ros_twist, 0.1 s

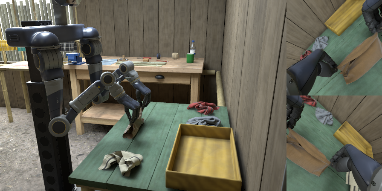R 421 -94 100, -6 3 -100, 99 14 -6, 0, tips 15 43 124, 21 54 126, 4 44 124, -12 47 122, -28 49 109. L 421 105 100, -6 -2 -100, -98 17 5, 0, tips 12 -40 124, 17 -51 126, 4 -49 125, -12 -47 122, -28 -49 109. Base. Camera 776 -1149 580, -26 92 -30, 97 26 -2

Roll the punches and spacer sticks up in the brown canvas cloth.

right_twist: {linear: {x: 0.077, y: -0.006, z: -0.012}, angular: {x: 0.00, y: 0.00, z: 0.00}}
right_gripper: {position: 0.000}
right_thumb: {thumb_x: 0.000, thumb_y: 0.000, thumb_z: 0.000}
right_index: {index_x: 0.000, index_y: 0.000, index_z: 0.000}
right_middle: {middle_x: 0.000, middle_y: 0.000, middle_z: 0.000}
right_ring: {ring_x: 0.000, ring_y: 0.000, ring_z: 0.000}
right_little: {little_x: 0.000, little_y: 0.000, little_z: 0.000}
left_twist: {linear: {x: 0.079, y: -0.003, z: -0.005}, angular: {x: 0.00, y: 0.00, z: 0.00}}
left_gripper: {position: 0.000}
left_thumb: {thumb_x: 0.000, thumb_y: 0.000, thumb_z: 0.000}
left_index: {index_x: 0.000, index_y: 0.000, index_z: 0.000}
left_middle: {middle_x: 0.000, middle_y: 0.000, middle_z: 0.000}
left_ring: {ring_x: 0.000, ring_y: 0.000, ring_z: 0.000}
left_little: {little_x: 0.000, little_y: 0.000, little_z: 0.000}
cmd_vel: {linear: {x: 0.000, y: 0.000}, angular: {z: 0.00}}
